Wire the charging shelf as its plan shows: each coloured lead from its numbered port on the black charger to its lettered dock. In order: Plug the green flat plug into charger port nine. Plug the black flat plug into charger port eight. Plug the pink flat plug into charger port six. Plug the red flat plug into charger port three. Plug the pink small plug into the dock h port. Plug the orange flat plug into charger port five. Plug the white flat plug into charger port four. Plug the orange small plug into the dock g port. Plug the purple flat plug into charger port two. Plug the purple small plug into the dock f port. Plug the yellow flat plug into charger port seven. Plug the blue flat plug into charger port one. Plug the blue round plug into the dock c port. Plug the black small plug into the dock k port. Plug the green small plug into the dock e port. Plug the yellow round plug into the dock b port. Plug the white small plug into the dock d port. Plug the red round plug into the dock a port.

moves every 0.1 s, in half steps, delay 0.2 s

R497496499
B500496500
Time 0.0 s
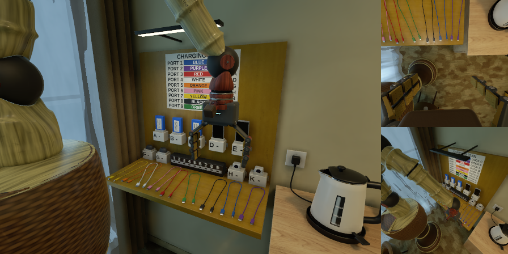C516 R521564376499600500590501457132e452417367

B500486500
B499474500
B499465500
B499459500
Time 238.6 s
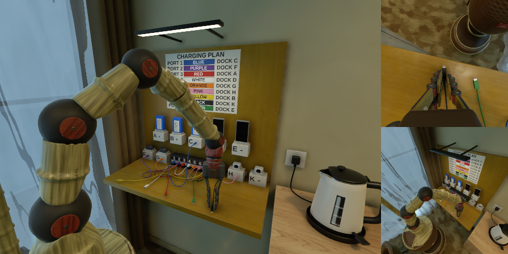C516 R524635422497598483402501520011e466497384

R518436503500468500500
R529458508500454500500
R534478509497444499500
R537490510499440498500
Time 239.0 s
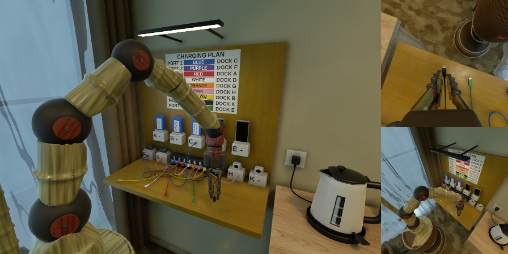C516 R527622423500598483400500503011e462493381

R537490510499440498500
R536488508499440498500
R536486508501438497500
R537488510502438499500
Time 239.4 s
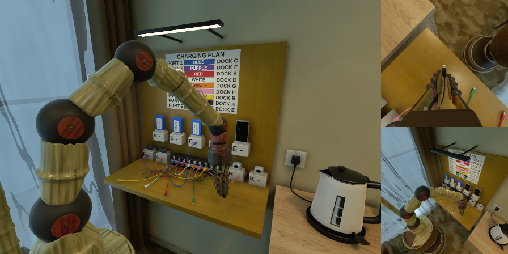C516 R535620425507598483409500459011e463493381

R536490508500440500500
R537490510499440498500
R537490510501440497500
R536488508501440497500
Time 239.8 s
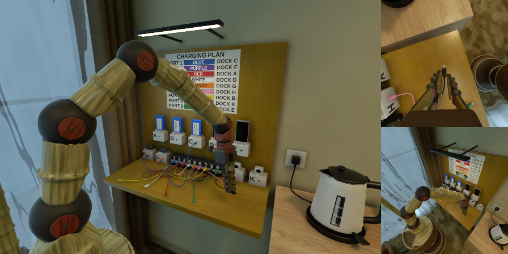C516 R544619427514598488436500423011e465493381

R534488509499440498500
R535488511499438498500
R537490510500438500500
R534490509500440500500
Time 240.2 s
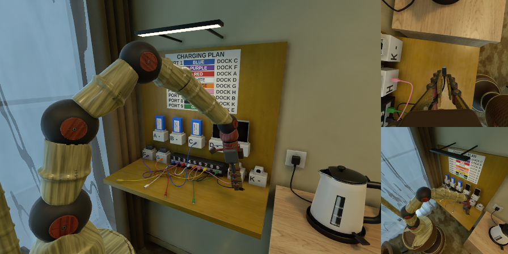C516 R552617430518598496477500403011e467493380

R534488509501440497500
R534488509501440497500
R534490509499440498500
R536490508499438498500
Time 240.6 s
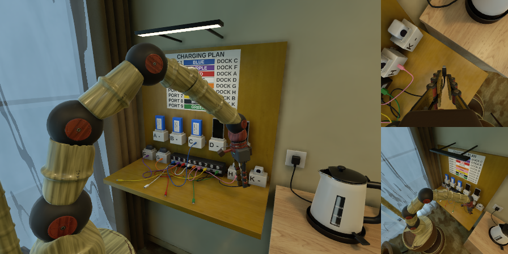C516 R561615432518598505528500404011e472495379

R536490508500438500500
R534488509502440499500
R536490512501440497500
R539494525499444498500
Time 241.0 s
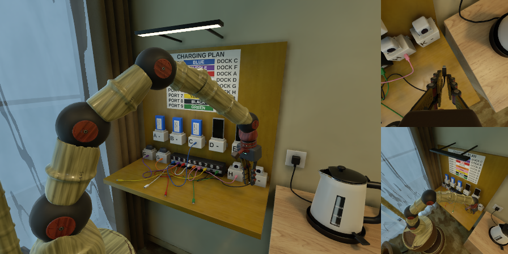C516 R568614434514598512563500423011e477497379

R546500542500452500500
R542512559502470499500
R535524563
R522540550
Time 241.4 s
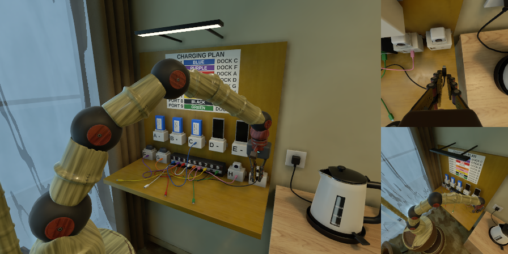C516 R578614441508598516588501452011e486504382

R511550533501500497500
R505546516
R502534506
R498516501
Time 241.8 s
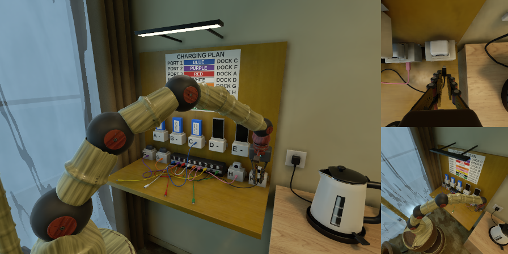C516 R583624451508598516589500454011e493514389

R497504499
R497498499
hold
hold
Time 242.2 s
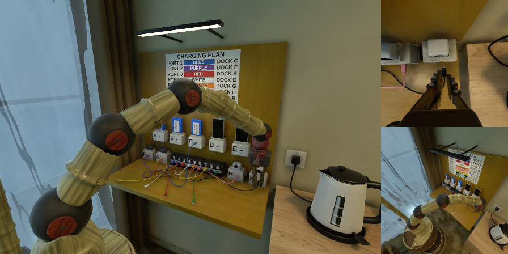C516 R583628452509598517589500454011e495517390

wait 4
R502498506500498500500
R506498513500494500500
R506498513
R503496508
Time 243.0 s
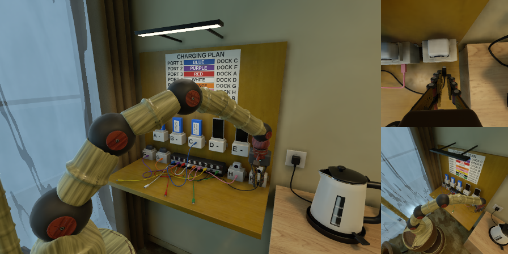C516 R584628452509598517589500455011e495517391

R499494506
R500494507
R501494509500502500500
R502494511
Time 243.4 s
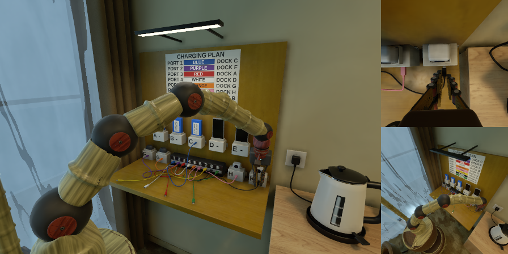C516 R585629454508598517590500456011e496519392

R503494512
R505494511
R505492511
R506492513
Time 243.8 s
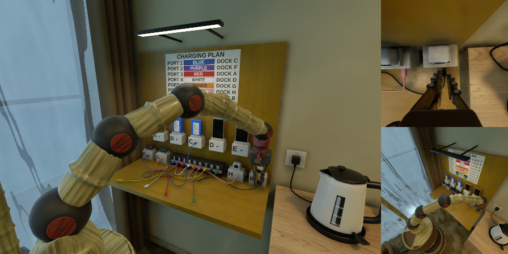C516 R585629455507599515590500455011e497521393

R506490513
R505490511
R504492510505502497500
R504494510
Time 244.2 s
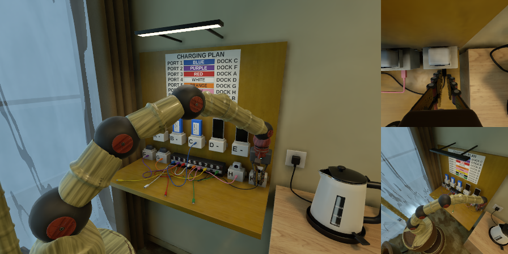C516 R585629456507599515590501456011e498521394

R500496504
R496496498502498496500
R495496496
R496496498502500499500
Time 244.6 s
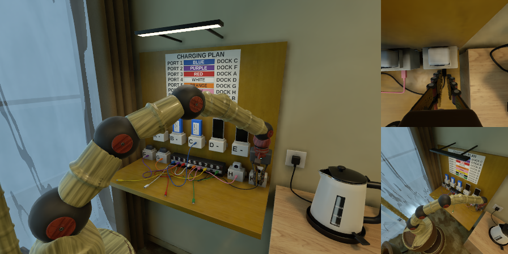C516 R585629456507598516589501455011e498521394

hold
hold
hold
hold
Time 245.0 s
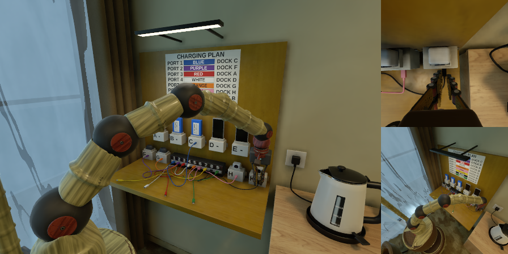C516 R585629456508598517590500456011e497520393

R498494501
R500494504
R500492507500502500500
R501492509
R504492510502500499500
R504492510
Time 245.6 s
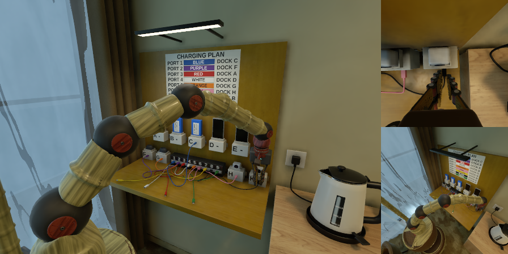C516 R585629456508598516589500455011e497521393

hold
R504494510
R499496503
R496496498
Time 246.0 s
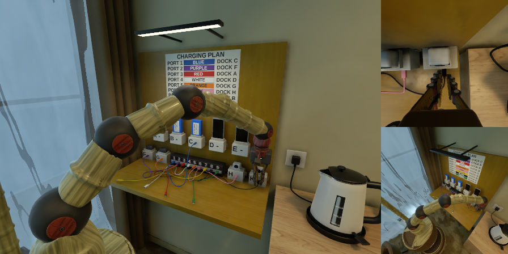C516 R585629456507599515589501455011e498522394

R495496496
hold
hold
hold
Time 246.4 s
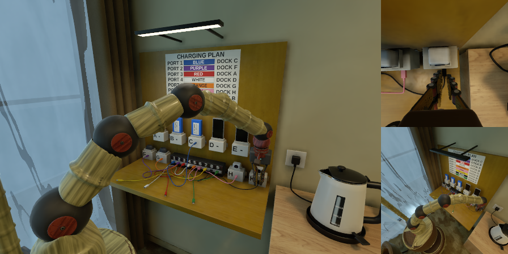C516 R585629456508598516589500455011e497520393

R495496496
hold
hold
R498494501
R500494504500500500510
